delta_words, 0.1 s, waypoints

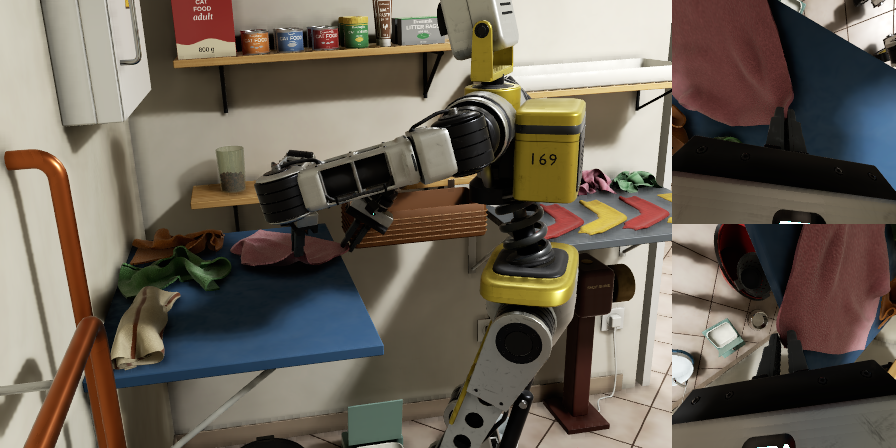R 1 580 1585, -57 82 0, -82 -57 0, 11. L -111 522 1411, -10 97 24, 38 26 -89, 3. Base. Camera 588, -2 31 95, 100 5 0

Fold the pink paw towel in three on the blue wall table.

R left 1 down 1 tipaway 0 L away 1 tipaway 0 close 3 B500500500
